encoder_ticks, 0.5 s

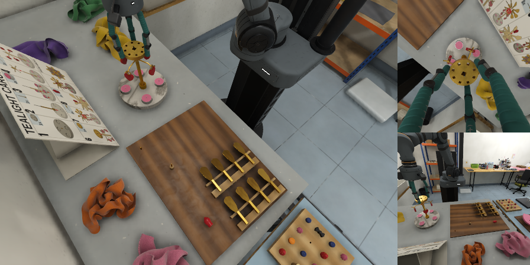R joints -15 58 19 94 -22 79 26, 476 -202 215, 0 0 -100, 100 -1 0, 73. Torso joints 713. Base. Camera 708 310 700, -35 -29 -89, -75 66 8
1876,2702,2269,3112,1792,2945,2343,73,713,0,0,2048

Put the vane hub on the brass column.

1878,2692,2281,3101,1794,2951,2348,65,713,0,0,2048
